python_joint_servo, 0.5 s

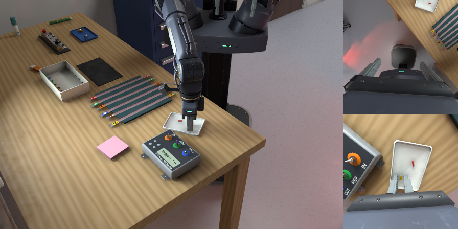R joints -14 83 1 34 -22 70 108, 657 -25 818, 0 0 -100, -100 -9 0, 15. L joints -35 14 -2 101 -17 77 38, 368 85 1111, 0 0 -100, 0 -100 0, 110. Torso joints 533. Camera 1536 107 1597, -75 -17 -63, -20 98 -3
right.servo_j([-0.243, 1.445, 0.021, 0.594, -0.383, 1.216, 1.883])
right.gripper.move(0.015)
left.servo_j([-0.603, 0.240, -0.038, 1.769, -0.293, 1.335, 0.665])
left.gripper.move(0.110)
torso.move(0.533)

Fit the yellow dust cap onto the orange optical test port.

right.servo_j([-0.244, 1.423, 0.060, 0.566, -0.415, 1.272, 1.562])
